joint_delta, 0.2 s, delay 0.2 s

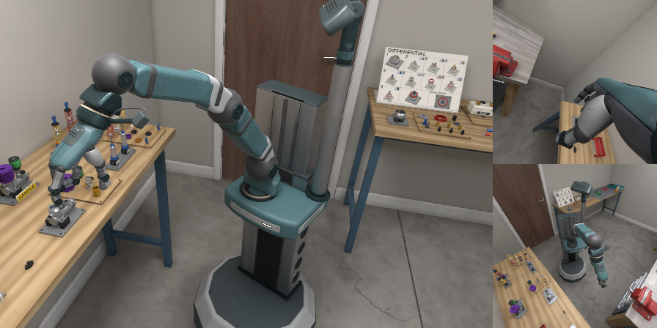R joints 2 29 40 74 2, 687 -1 329, 0 2 -100, 100 -5 0, 48, tips 15 3 124, 16 88 123, 6 44 75. Torso joints 477. Base. Camera 968 582 790, -68 -49 -54, -61 79 6

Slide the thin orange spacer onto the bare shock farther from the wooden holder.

R590483575430546473t501520482i501482484m500500500 B500500500
